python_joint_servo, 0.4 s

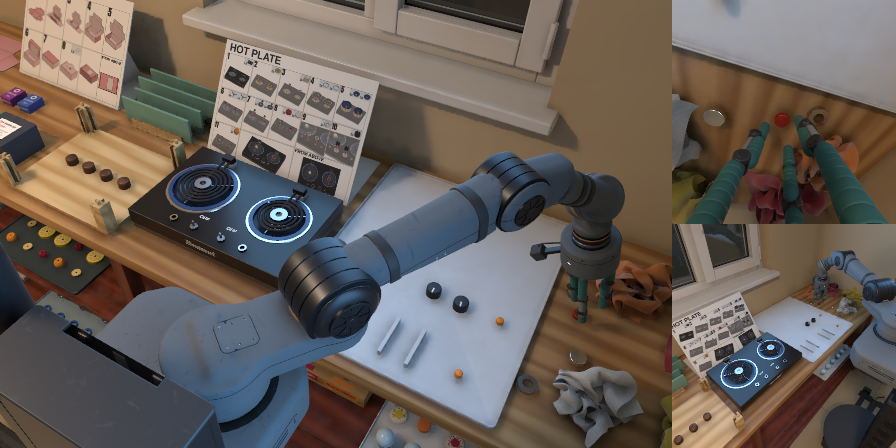R joints 36 -5 75 50 -24 50 -6, 653 -412 42, 13 -22 -97, 52 85 -13, 45. Torso joints 832. Base. Camera -229 -335 982, 62 35 -70, 50 -87 1
arm.servo_j([0.625, -0.090, 1.303, 0.869, -0.417, 0.877, -0.108])
arm.gripper.move(0.045)
torso.move(0.832)
base.move(0.000, 0.000, 0.000)

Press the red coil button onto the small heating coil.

arm.servo_j([0.619, -0.076, 1.373, 0.784, -0.418, 0.896, -0.126])
arm.gripper.move(0.021)
